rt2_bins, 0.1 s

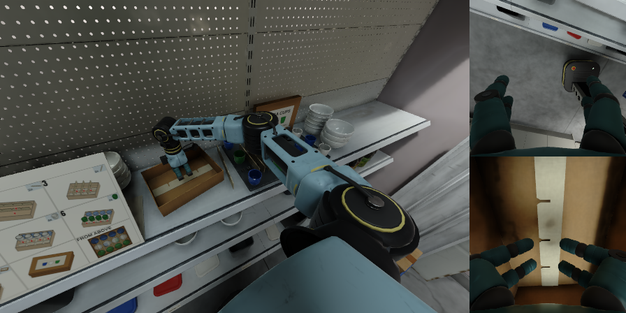R 581 -177 36, -1 0 -100, -99 11 1, 31, tips 19 -25 110, 19 23 110, -19 22 110, -19 -24 114. L 342 441 124, 0 0 -100, 0 -100 0, 112, tips 19 66 131, 19 -66 131, -19 -66 131, -19 66 131. Base. Head -42 43. Camera 115 -54 544, 54 -49 -69, -67 -74 0

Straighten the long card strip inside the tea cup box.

0 128 128 128 128 128 128 169 128 128 128 128 128 128 128 128 128 128 128 128 128 128 128 128 128 128 0 128 128 128 128 128 128 128 128 128 128 128 128 128 128 128 128 128
